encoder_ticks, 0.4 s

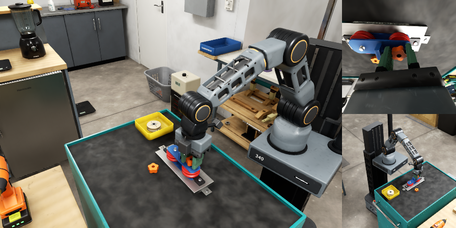R joints 14 26 89 0 64 -17, 536 -115 71, 0 0 -100, -6 100 0, 32. Torso joints 503. Base. Camera 975 249 598, -59 -61 -54, -72 69 0
2202,2345,3065,2048,2780,1852,32,503,0,0,2048

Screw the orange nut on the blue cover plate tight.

2204,2346,3065,2052,2778,2438,0,503,0,0,2048
